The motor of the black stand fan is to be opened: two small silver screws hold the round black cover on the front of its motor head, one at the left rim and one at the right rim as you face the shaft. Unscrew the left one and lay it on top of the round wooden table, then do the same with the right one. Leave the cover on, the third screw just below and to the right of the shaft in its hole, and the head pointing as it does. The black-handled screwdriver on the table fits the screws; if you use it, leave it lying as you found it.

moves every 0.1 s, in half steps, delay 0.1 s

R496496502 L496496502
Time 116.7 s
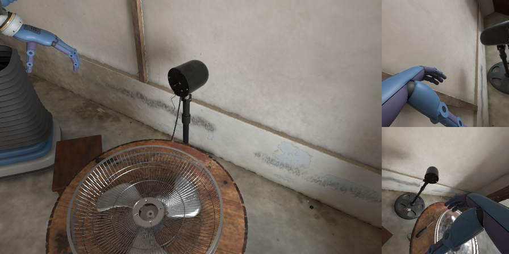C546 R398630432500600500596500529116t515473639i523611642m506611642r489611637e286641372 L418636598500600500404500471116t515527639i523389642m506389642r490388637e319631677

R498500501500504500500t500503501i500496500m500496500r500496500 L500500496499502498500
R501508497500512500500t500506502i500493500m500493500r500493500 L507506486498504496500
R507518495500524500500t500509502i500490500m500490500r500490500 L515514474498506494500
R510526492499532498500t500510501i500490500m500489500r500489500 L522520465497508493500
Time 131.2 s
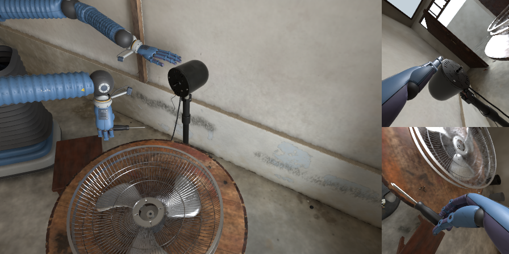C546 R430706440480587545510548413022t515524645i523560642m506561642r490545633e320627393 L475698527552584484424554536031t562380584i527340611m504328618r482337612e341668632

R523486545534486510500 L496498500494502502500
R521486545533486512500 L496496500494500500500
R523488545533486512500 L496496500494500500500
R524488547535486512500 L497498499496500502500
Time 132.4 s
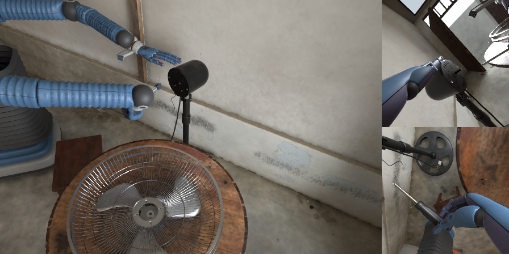C546 R444698471443526578509596474022t516524645i523560642m506561642r490545633e348638415 L474699525548584474422554530031t562380584i527340611m504328618r482337612e341671633

R532490556528488510500 L497496499496500500500
R541492557520492507500 L496496500496500500500
R538494549510496504500 L496496500496500502500
R528496536 L496496500
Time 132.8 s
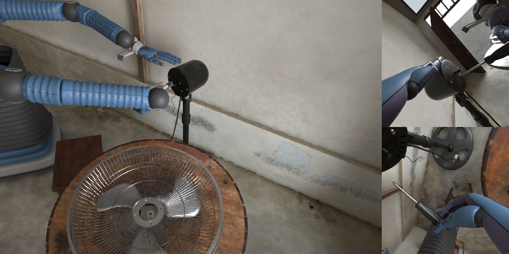C546 R452697483436508577503600492022t516524645i523560642m506561642r490545633e360646430 L474700525548583472422555529031t562380584i527340611m504328618r482337612e341673633

R512494519502500499500
R502494506
hold
L498498501
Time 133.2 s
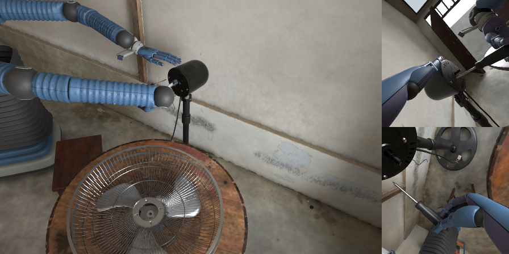C546 R455696486436507576503600493022t516524645i523560642m506561642r490545633e364648437 L474699525547583471421555529031t562380584i527340611m504328618r482337612e341673633

L498498501
R496496502 L497498499
L496502500
L496506500
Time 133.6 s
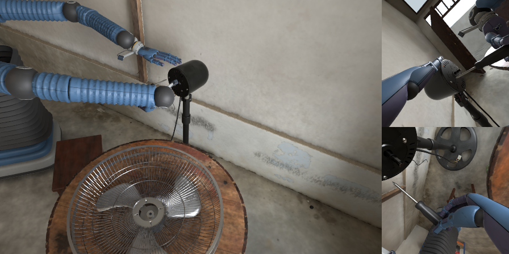C546 R455697486436507576503600493022t516524645i523560642m506561642r490545633e364648437 L474700525547583471421555529031t562380584i527340611m504328618r482337612e341673633

L498508501
L498508501e502506484
L498508501
L498508501i500501501m500501501
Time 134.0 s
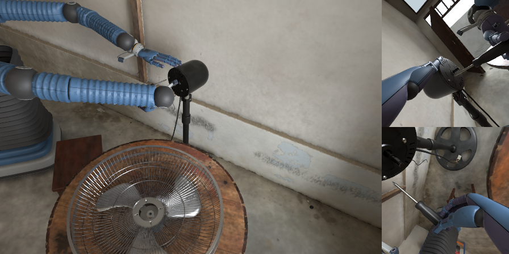C546 R455697486436507576503600493022t516524645i523560642m506561642r490545633e364648437 L474702525547583471421555529032t562380584i527339611m504326616r482337612e341674633

L498510501
R496496502 L498496501500500500500
Li499502503m500504505
Lm499504505
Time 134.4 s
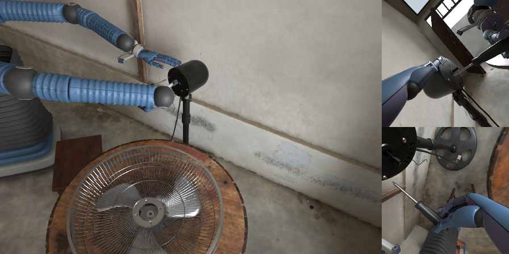C546 R455697486436507576503600493022t516524645i523560642m506561642r490545633e364649437 L475703525549582471422556528033t562380584i527339610m505326615r482337612e341676633

Li499502503m499504504
Li500501502
L496498502m500504504
hold
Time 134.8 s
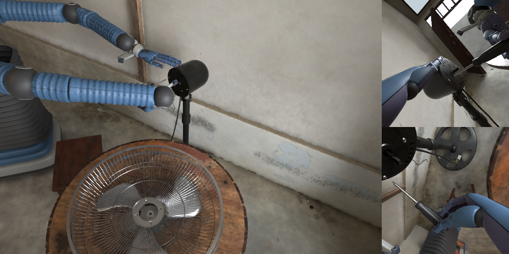C546 R455697486436507576503600493022t516524645i523560642m506561642r490545633e364648437 L475702524549582471422556528032t562380584i527339611m504327616r482337612e341675633

L498502501
L497508499502500504500
L497512499m500504505
L497516499m500505506
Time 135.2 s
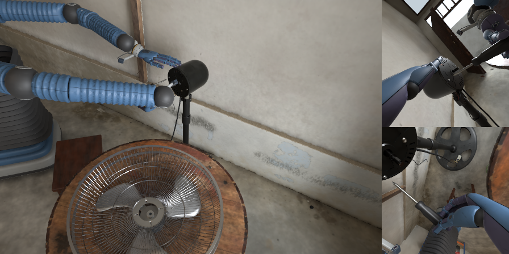C546 R455696486436507576503600493022t516524645i523560642m506561642r490545633e364648437 L475703524549582471422556528033t562380584i527338610m504326615r482337612e341676633

L499518498i500502502
L499522498i500503503m500508509
L499524498i500504505m500509510
L499526498i500505505
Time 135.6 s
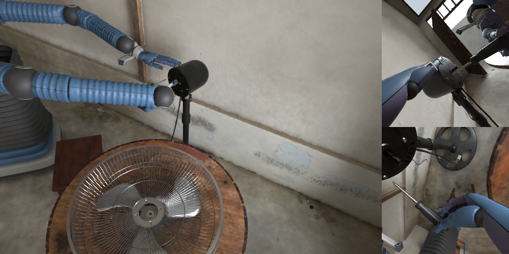C546 R455696486436507576503600493022t516524645i523560642m506561642r490545633e364649437 L475705524550581470423558528036t562380584i527335606m504323611r482337612e341678632

L499526498i500506507
L499530498i499508510m500514516
L499532498i500507509m500515518r500502503
L499532498i499509510m500517520r500503504
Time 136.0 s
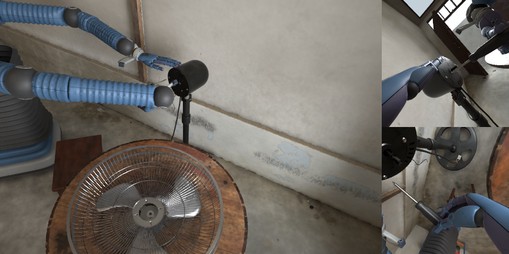C546 R455697486436507576503600493022t516524645i523560642m506561642r490545633e364649437 L475707524552580469424560527038t562380584i528333602m504321608r482335609e340681632

L499534498i500509512r500504505
L498536496i499511514m499519521r500504504
Li499513516m499521523r500505506
L500532500i499516518r500507508
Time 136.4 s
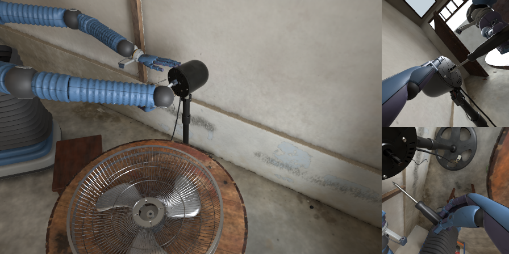C546 R455697486436507576503600493022t516524645i523560642m506561642r490545633e364649438 L475708523552579468425561526040t562380584i527331600m504319605r481333606e340684632

L501532502510502513500i499517519
Li499517519m499524526r500509510
Li499519521r500509510
R499494503 Li499520522m499525527r500509511
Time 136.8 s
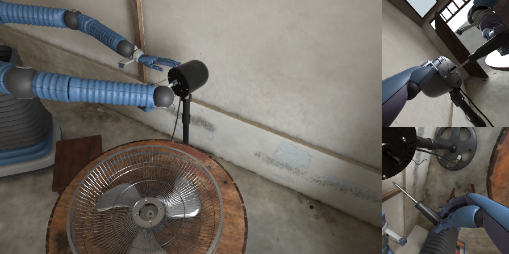C546 R455697486436507576503600493022t516524645i523560642m506561642r490545633e364649438 L475708523552578466425561525039t562380584i527332601m505319606r481334607e340685632

R500494506 L503538501i499520522m499527528
R505496511501500502500 Li499521523m499528529r501510511
R509496516501498502500 Li499522523m499530530r501511512
R509496518501498502500 L504540505i499523524m498531531r501512513
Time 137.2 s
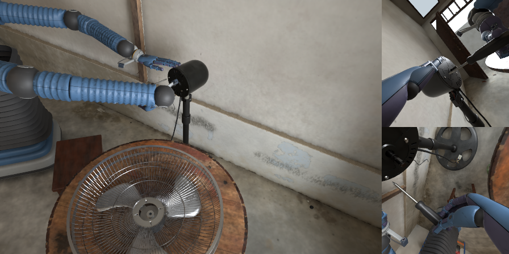C546 R455697487436507576502600493022t516524645i523560642m506561642r490545633e365650439 L475707523552578464424561524039t562380584i528333603m505320607r482334608e340686632

R507496517e517530525 Li499524525r501513514
R504496509501500502500 Li498526525m497531530r500514515
Li497527526m496531530r500515515
R501496502 L512542508i497528526m496532530r499515515
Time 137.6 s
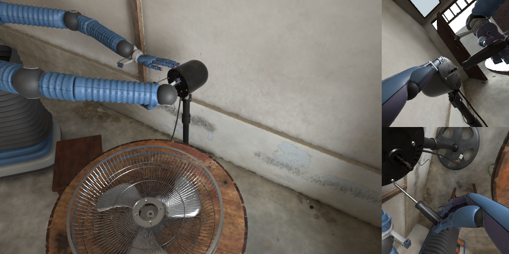C546 R457696490435505576501600494022t516524645i523560642m506561642r490545633e367653443 L474707522551577462424561523037t562380584i529335606m507321609r483334609e340687632

L513542510i496528526m495532530r499515516
L513542510i496528525r499515515
L513542512m494532529r499516516
R499498503 Lm494532529
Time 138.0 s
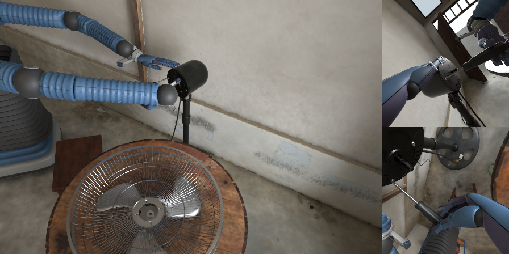C546 R457697489435505576501600494022t515524645i523560642m506561642r490545633e367654443 L473707522551577460424561521036t562380584i528337608m506322611r482336610e340687632

R499500503 L514542514i496528524
R499502503 L514540514m494532529r499516515
Lm493532529
Li495527523r500515514
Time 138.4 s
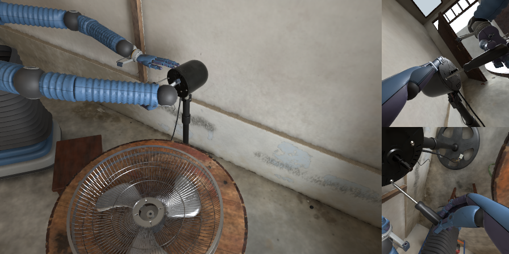C546 R457697490435505576501600494022t515524645i523560642m506561642r490545633e367654443 L473706522550577460424561521034t562380584i528338610m506323612r481338613e340687633

R501496502 Lm494532528
L520538511m494532528
Lm494532528r502512511
Lr502511510
Lm494532528r503510510
